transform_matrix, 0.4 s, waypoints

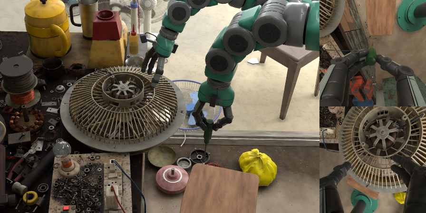R 865 64 193, 25 37 -90, 53 -82 -19, 87, tips 0 -56 146, 12 49 146, -12 47 146. L 600 290 272, 3 1 -100, -100 -3 -3, 12, tips 0 14 145, 12 -16 146, -12 -13 146. Camera 435 1195 1163, 24 -70 -67, -94 -35 3
right matrix: 0.811 0.531 0.246 0.865 0.429 -0.825 0.369 0.064 0.399 -0.194 -0.896 0.193; gripper: 0.087; thumb: 0.000 -0.056 0.146; index: 0.012 0.049 0.146; middle: -0.012 0.047 0.146
left matrix: 0.026 -0.999 0.034 0.600 -1.000 -0.026 0.007 0.290 -0.006 -0.034 -0.999 0.272; gripper: 0.012; thumb: 0.000 0.014 0.145; index: 0.012 -0.016 0.146; middle: -0.012 -0.013 0.146

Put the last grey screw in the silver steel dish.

right matrix: 0.970 0.213 0.116 0.818 0.192 -0.967 0.170 0.063 0.149 -0.143 -0.978 0.190; gripper: 0.055; thumb: 0.000 -0.042 0.141; index: 0.012 0.029 0.131; middle: -0.012 0.027 0.130
left matrix: 0.027 -0.999 0.035 0.600 -1.000 -0.027 0.007 0.290 -0.006 -0.035 -0.999 0.272; gripper: 0.000; thumb: 0.000 -0.004 0.137; index: 0.012 0.001 0.139; middle: -0.012 0.000 0.141
